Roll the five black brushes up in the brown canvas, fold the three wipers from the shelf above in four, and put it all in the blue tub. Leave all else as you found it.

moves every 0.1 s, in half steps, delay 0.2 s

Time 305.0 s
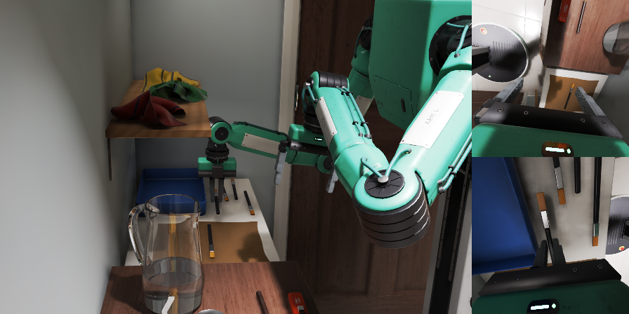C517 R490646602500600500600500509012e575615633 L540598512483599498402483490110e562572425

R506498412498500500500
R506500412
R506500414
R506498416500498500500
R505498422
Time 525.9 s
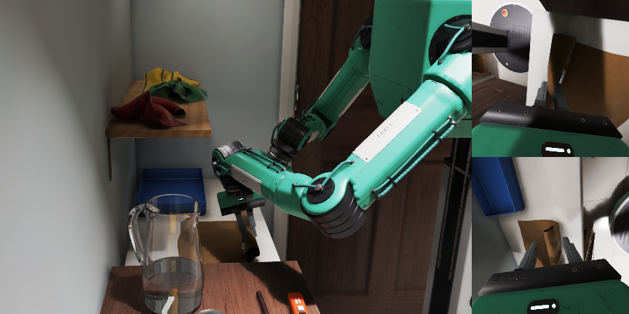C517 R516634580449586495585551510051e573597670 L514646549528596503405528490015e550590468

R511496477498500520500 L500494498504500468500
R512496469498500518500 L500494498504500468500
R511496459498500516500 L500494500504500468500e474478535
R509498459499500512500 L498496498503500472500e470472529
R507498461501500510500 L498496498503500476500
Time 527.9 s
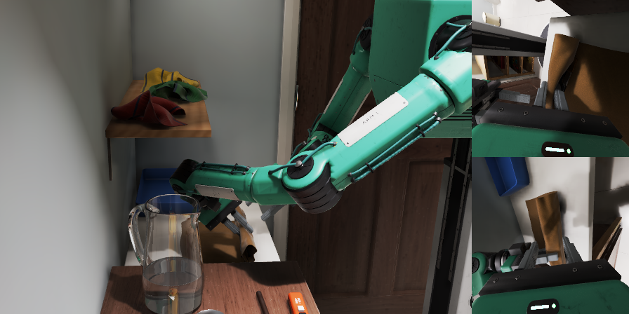C517 R517636562429570493570571508051e578607656 L514645549570571507430571493015e542584483

R483518494
R484516496
R484514496
R488510497
R492508497
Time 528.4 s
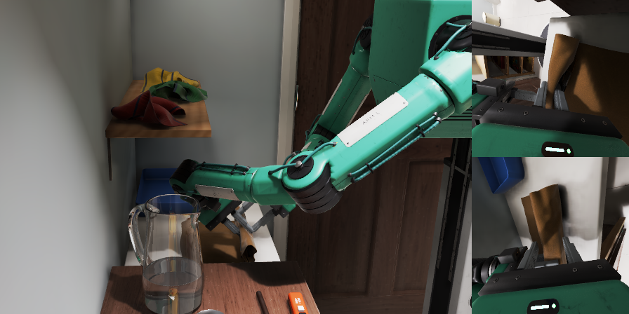C517 R510642560429570493570571508051e576608653 L514645549570571507430571493015e542584483

hold
hold
hold
hold
R502498498500500500496
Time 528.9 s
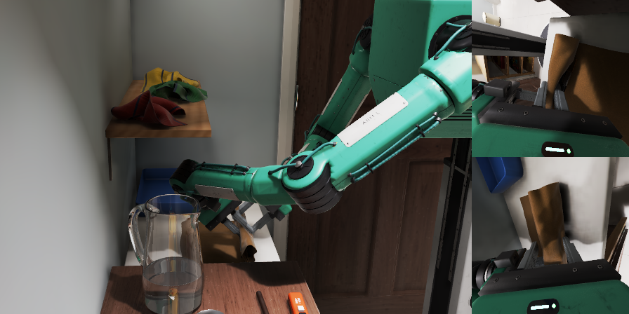C517 R509644559429570493570571508051e575608652 L514645549570571507430571493015e542584483

hold
R502498498500500500496
hold
R502498500500500500496
hold
R502496498500500500496
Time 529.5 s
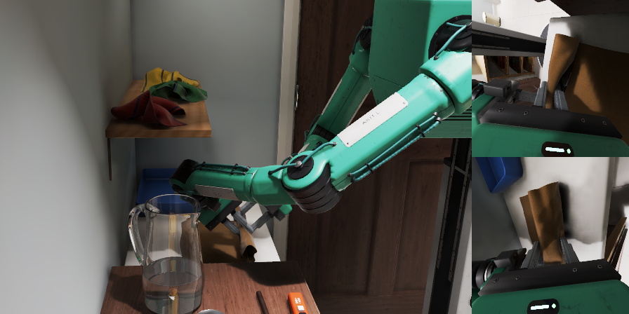C517 R509644559429570493570571508043e575608652 L514645549570571507430571493015e542584483

hold
R500498498500500500497
hold
hold
hold
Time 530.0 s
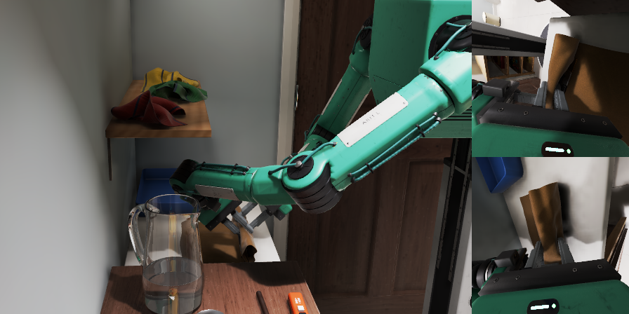C517 R509644559430571493570571508032e575608652 L514645549570571507430571493015e542584483

R502498500500500500497
R502498500500500500496
hold
R502498498500500500497
hold
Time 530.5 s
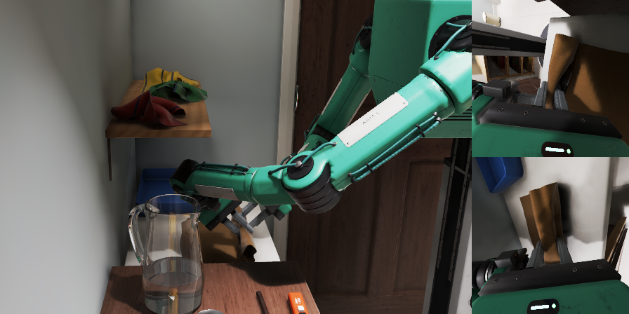C517 R509644559430571493570571508028e575608652 L514645549570571507430571493015e542584483

hold
hold
hold
hold
hold
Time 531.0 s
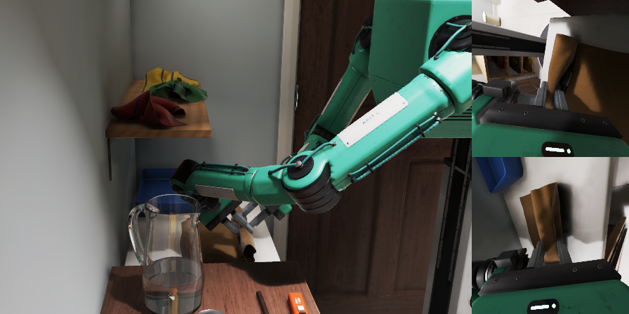C517 R509644559430571493570571508027e575608652 L514645549570571507430571493015e542584483

L502498498500500500512
hold
hold
hold
hold
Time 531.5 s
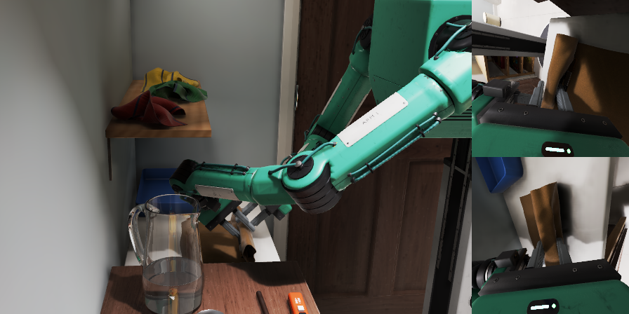C517 R509644559430571493570571508027e575608652 L514645549570571507430571493027e542584483

L498494498
L494490497e490486501
L491486495e486480500
L485484490e484476498
L479482487500500502500e480474498
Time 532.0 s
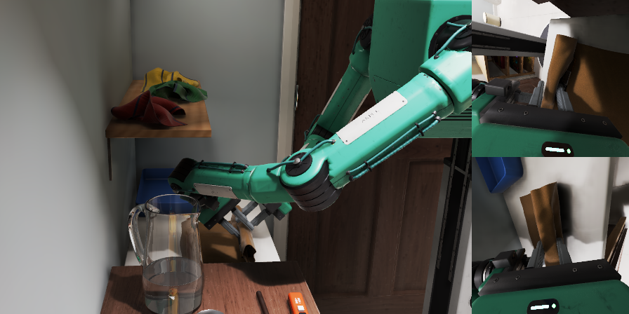C517 R509644559430571493570571508027e575608652 L512644549570571507430571493027e541583483

R502500500500500498500 L478484481500500504500e485478494
R502500500500500496500 L475488473499500506500
R502500500501500492500 L474496463499498510500
R502500498501500488500 L473504457498498516500
R502500498502500482500 L473508453497500522500
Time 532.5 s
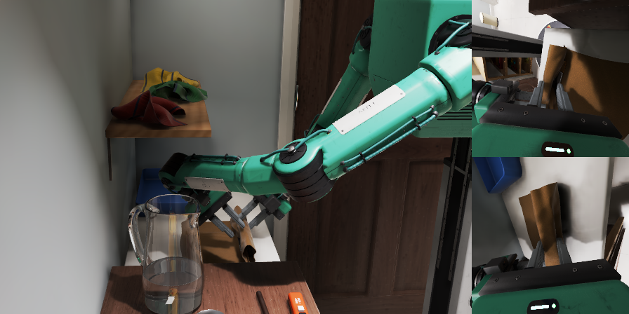C517 R509644560431572493572569508027e574608652 L506640544568573507427568492027e537577481

R502500498503500478500 L476512451497500524500
R502502498503500476500 L477514455497500526500
R502504500503500472500 L480512461497500528500
R502504502504500470500 L483508470497500528500
R502502500502500468500 L487508474496500530500
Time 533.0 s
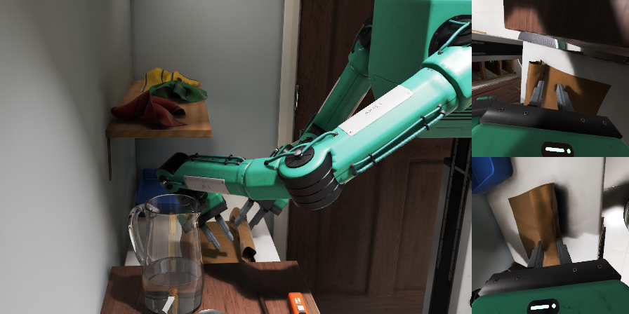C517 R509645559447585495584553510027e571607650 L498644531551586505414551491027e538576469

R502502498502500468500 L488506478496500530500
R502502500504500468500 L488504482497500526500
R504502500504500468500 L488504486497500524500
R502502500504502468500 L489504489497502524500
R502502500504500468500 L489502493497500524500
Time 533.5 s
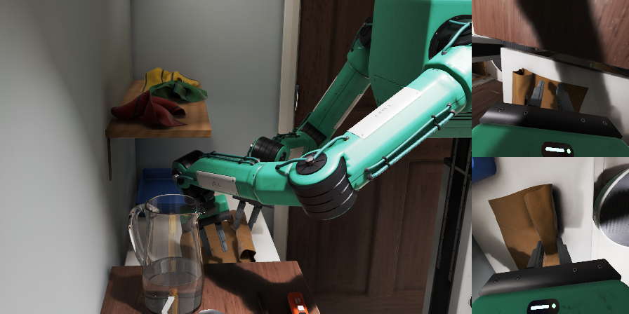C517 R509646559474597497596526511027e564606645 L494646525526596503404527489027e542575457

R500500498504500468500 L490500497497500522500
R502500500504500470500 L492498497498500520500
R502500500503500476500 L494498499498500516500
R502500500502500480500 L496498500499500512500
R502498500502500486500 L498500500499500510500
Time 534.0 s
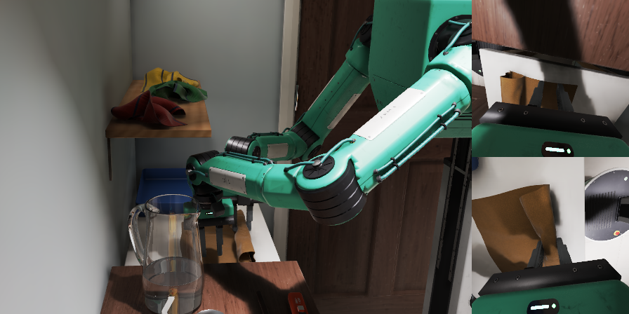C517 R509647559504600501599496511027e557605637 L491647524506600500401506489027e545575451

R502498500501500492500 L498500500499500506500
hold
hold
hold
hold
